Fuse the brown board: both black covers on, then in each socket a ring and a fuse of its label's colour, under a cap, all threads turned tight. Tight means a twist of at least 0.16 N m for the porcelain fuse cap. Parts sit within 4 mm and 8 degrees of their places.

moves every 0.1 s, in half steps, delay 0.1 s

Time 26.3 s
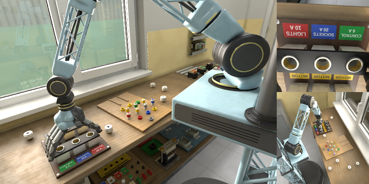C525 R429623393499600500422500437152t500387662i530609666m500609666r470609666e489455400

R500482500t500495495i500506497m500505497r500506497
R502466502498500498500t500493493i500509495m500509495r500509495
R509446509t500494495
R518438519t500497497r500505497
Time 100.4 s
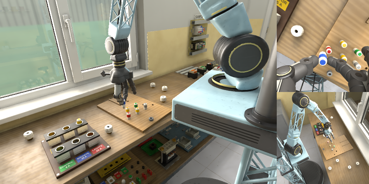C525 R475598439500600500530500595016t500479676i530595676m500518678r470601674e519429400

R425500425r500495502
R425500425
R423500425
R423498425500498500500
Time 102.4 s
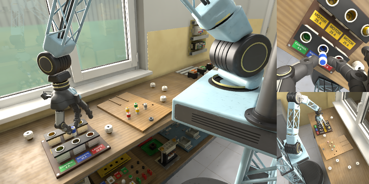C525 R429602393500600500528500596016t500479676i530595676m500518678r470596676e500444373

R500552502
R500544500
R500530500
R502522500
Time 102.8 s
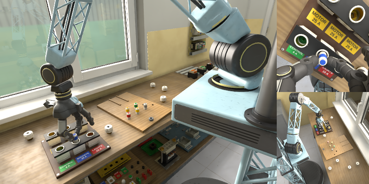C525 R429612393500600500528500596016t500479676i530595676m500518678r470596676e495449374

R502518500
R502512500
hold
hold
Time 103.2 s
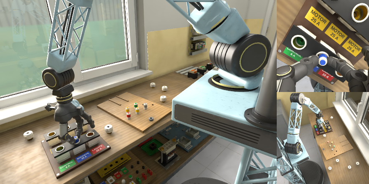C525 R429615393500600500528500596016t500479676i530595676m500518678r470596676e492452374

R500500500
Rt500506498m500491497
Rt500502499m500497499
R500500500500498500500t500499500m500501500
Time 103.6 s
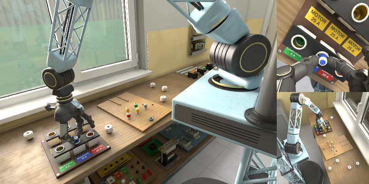C525 R429615393500600500528500596016t500479676i530595676m500518678r470596676e493452374

hold
Rt500499500m500501500
Rt500499500
R500498500t500497500m500503500
R500482500t500493500i500510495m500506500r500510495
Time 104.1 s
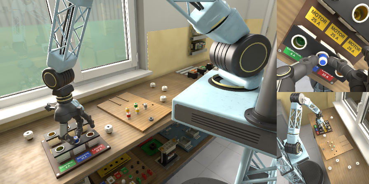C525 R429615393500600500527500596020t500477676i530595676m500520678r470596676e493452374

R503464504t500494500i500517491r500517491
R523448521t500497500i500521487m500503500r500517490
R543444542500498500500i500519487r500516489
R564456563i500512491r500513490
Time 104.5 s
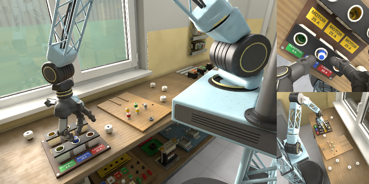C525 R431609395500600500527500596031t500472676i530610669m500525678r470610668e497447375

R577476575i500508493r500510492
R580492579i500504496r500506495
R582498580500498498500i500503497r500503497
R582498580i500503497r500502498
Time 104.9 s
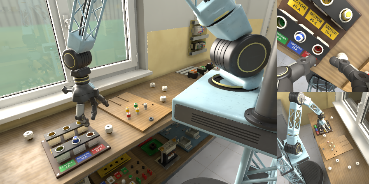C525 R446603410500600500526501597030t500472676i530620661m500525678r470623659e506438384

R582500580i500503497
R580500579502498500500i500503497
R580500579i500503497
R582498580i500503497
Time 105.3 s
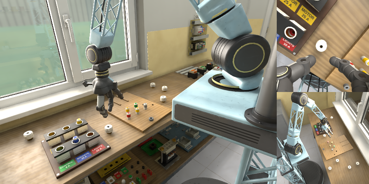C525 R463603427500600500525500597030t500472676i530619662m500525678r470624657e512433397

R582500580500498498500i500506494
R582502580i500507494
R580506577
R577514575i500503497
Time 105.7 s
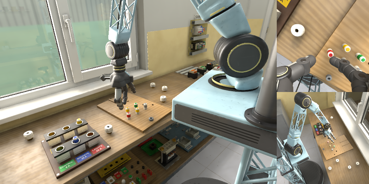C525 R481603444500600500523500597030t500472676i530619662m500525678r470624657e519430410

R570522568i500503497
R552528549500498500500
R529530526i500505496
R511518510
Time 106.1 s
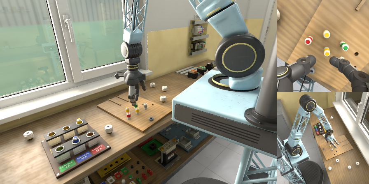C525 R495607458500600500523500597030t500472676i530621660m500525678r470624657e523431424

R502506502
Ri500501499
hold
R500502500
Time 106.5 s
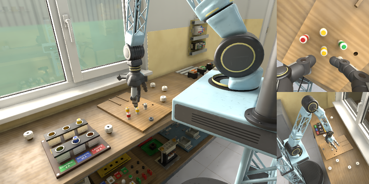C525 R497609459500600500522500597030t500472676i530625657m500525678r470624657e523432426

R500510502
R500522502
R499538504
R502546502
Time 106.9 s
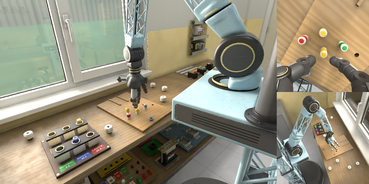C525 R497613459500600500522500598030t500472676i530625657m500525678r470624657e521434428

R502542500
R500528500
R500514500
hold
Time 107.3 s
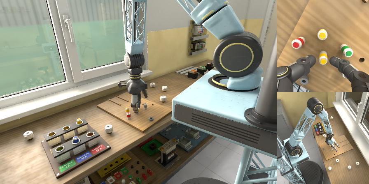C525 R497621460500600500522500597030t500472676i530625657m500525678r470624657e517440434

hold
hold
Rt500503500m500495500
R500498500500498500500t500505500m500494500
Rm500494500
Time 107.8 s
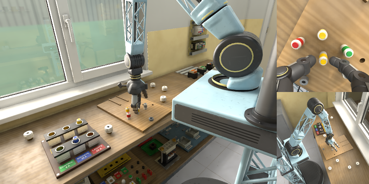C525 R497621460500600500522500598027t500473676i530625657m500524679r470624657e517440435

Rt500505500m500494499
Rt500505500m500494499
Rt500505500m500498500
Rt500502499i500499501m500496498r500500501
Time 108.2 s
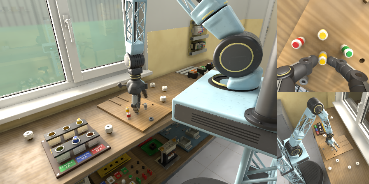C525 R497621460500600500521500598018t500478676i530625657m500519678r470624657e517440435

Rt500504498i500496503m500491496r500496503
R500490500t500506497i500493506m500486494r500493506
R500478500i500493506m500488495r500493506
R500464500i500492506m500488496r500492506
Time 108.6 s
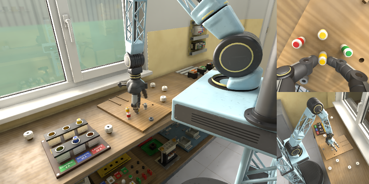C525 R497619460500600500521500598016t500478675i530620661m500518678r470620661e517440434

R498452500i500492506r500492506
R490430497i500492506r500492506
R477416489i500492505r500492505
R449430475i500492505r500492505
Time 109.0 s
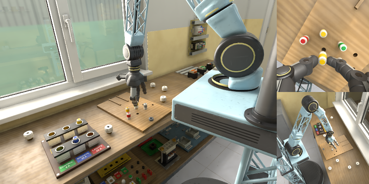C525 R495607459499600500522500598016t500478675i530611668m500517678r470611667e522433426

R420456463t500507498i500493505r500492505
R403478457i500492504r500492505
R401490452i500495503r500492504
R403498453i500500499
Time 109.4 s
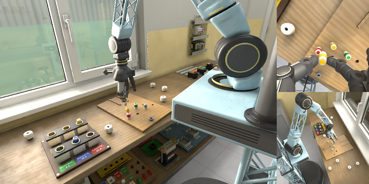C525 R479598451500600500522500598016t500478675i530602674m500517678r470602673e522429412

R401500454i500498501
R401500454r500497501
R401500452
R401500452
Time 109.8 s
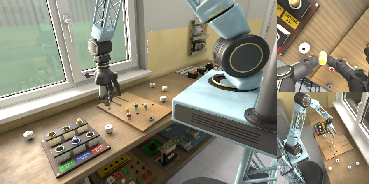C525 R458598441500600500521500598016t500478675i530599675m500517678r470596676e512433403

R401500452
R403500455
R403502455
R401502454
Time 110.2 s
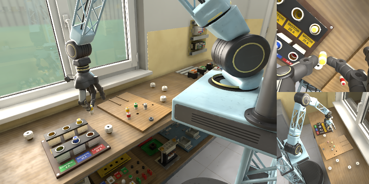C525 R437598431500600500522500598016t500478675i530598675m500517678r470595676e503440396

R401502452
R407504455
R417508459500498502500
R436512469
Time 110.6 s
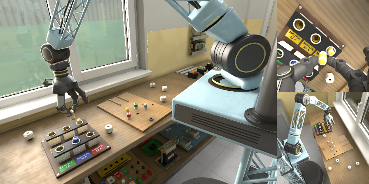C525 R414599420500600500521500598016t500478675i530598675m500517678r470595676e492451388

R458514480
R483508492
R496502497
hold
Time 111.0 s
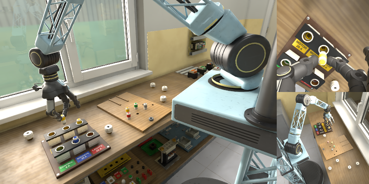C525 R408601417500600500521500598016t500478675i530598675m500517678r470595676e489455387

hold
R503512504
R505528507
R503544504
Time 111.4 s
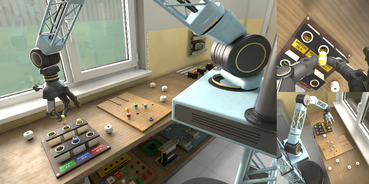C525 R409603418500600500521500598016t500478675i530598675m500517678r470595676e489455387

R502550502
R502542502
R502530502
R502522500
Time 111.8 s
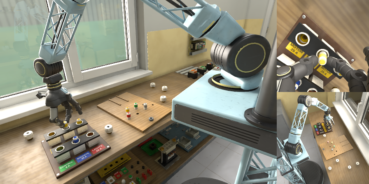C525 R409612419500600500521500598016t500478675i530598675m500517678r470595676e485460389

R500518498
R500510500
hold
hold
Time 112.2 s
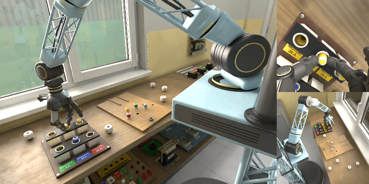C525 R409615418500600500521500598016t500478675i530598675m500517678r470595676e483462389

hold
Rt500505498i500499500m500492497
R500500500500498500500t500502499i500499500m500497499
Rt500499500i500501500m500501500
Ri500501500
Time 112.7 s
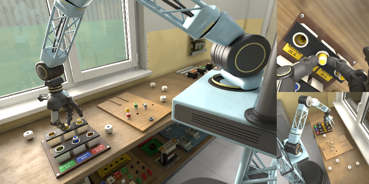C525 R409615418500600500520500598017t500478675i530597675m500518678r470595676e483462389

Rt500499500
R500496500t500499500m500501500
R500482500t500496500m500503500
R504464503t500494500i500508495m500507500r500510495
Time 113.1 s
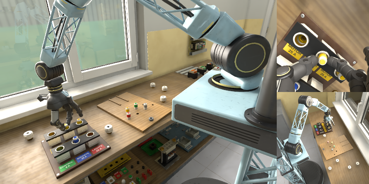C525 R409614418500600500520500598020t500477676i530599675m500520678r470595676e483462389

R524448515t500495500i500514491m500505500r500519489
R548444531t500498500i500515490r500520488
R570456548i500516489r500519487
R583476556i500513490r500513491
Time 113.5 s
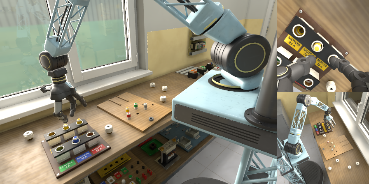C525 R416604423499600500520500598030t500472676i530612667m500525678r470613666e489454390

R591492561500498498500i500510492r500508493
R593496561r500504497
R593498561r500502498
R593498561
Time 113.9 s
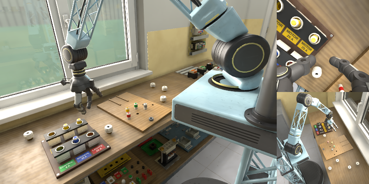C525 R437602437499600500519500598030t500472676i530624658m500525678r470625657e500443400

R593500561i500501499
R593500561r500503497
R592500563
R595500561
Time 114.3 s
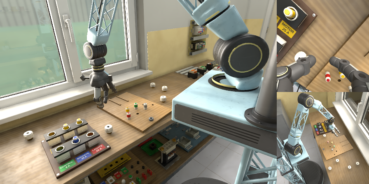C525 R455602448500600500519500598030t500472676i530624657m500525678r470621660e507439407

R595498561500498498500
R593500561
R591502561
R591508561
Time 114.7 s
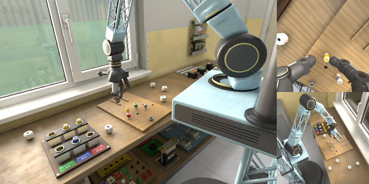C525 R475602462500600500518500598030t500472676i530624657m500525678r470622659e515434417

R587516558500500500500
R580522551
R556528536
R530530520
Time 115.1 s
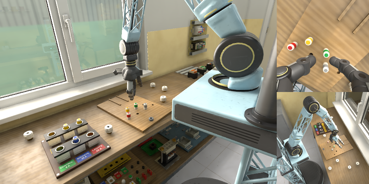C525 R493606473500600500518500598030t500472676i530624657m500525678r470622659e523434429

R511520508
hold
hold
hold
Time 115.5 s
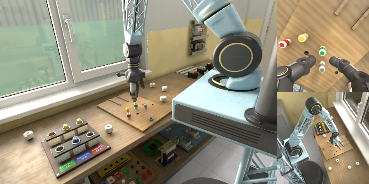C525 R495609475500600500518500598030t500472676i530624657m500525678r470622659e522436434

R498510498
R498522498
R498538498
R498548498
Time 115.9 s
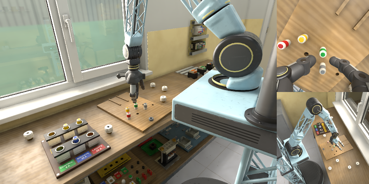C525 R495613474500600500518500598030t500472676i530624657m500525678r470622659e521437435

R500542498
R500530500
R500514500
hold
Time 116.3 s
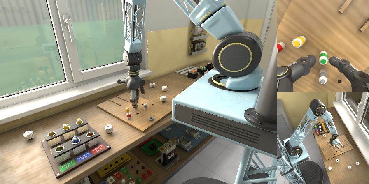C525 R495621474500600500518500598030t500472676i530624657m500525678r470622659e517443440

hold
R500498500500498500500t500501500m500498500r500502498
Rt500504500m500495500
R498500500500498500500m500495500
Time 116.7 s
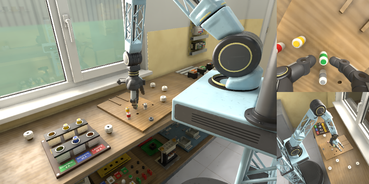C525 R494621474500600500517500599029t500472676i530624657m500524678r470622659e517443441

R500500500t500504500m500495500
Rt500504500m500495500
Rt500504500m500495500
Rt500504500m500498500
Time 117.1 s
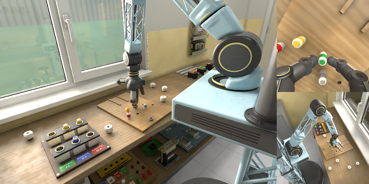C525 R494621474500600500516500599019t500477676i530624657m500519678r470621660e517443441

R500498500t500501499i500499501m500496498
R500490500t500503498i500495504m500491496r500500499
R500478500t500506498i500493506m500487495r500496503
R500464500t500507498i500492506r500493506
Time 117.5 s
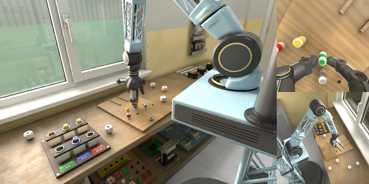C525 R494619474500600500516500599017t500477675i530621660m500517678r470618663e518442439

R498450498i500492506m500489496r500494505
R493430493i500492506r500495503
R486416482i500492505r500496503
R465428457i500492505r500497502
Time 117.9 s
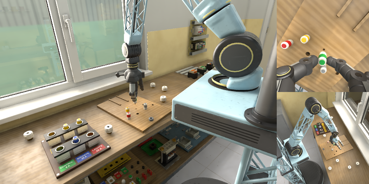C525 R493604473500600500516500599016t500478675i530611667m500517678r470608671e524433429

R444454434i500492505
R432478422i500492505
R428490418i500492505
R431496416i500491504r500499501
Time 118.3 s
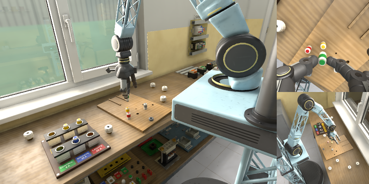C525 R482598459500600500516500599016t500478675i530603672m500517678r470608670e523429418

R431498416
R430500418
R430500418498498500500i500498501r500500499
R429500416
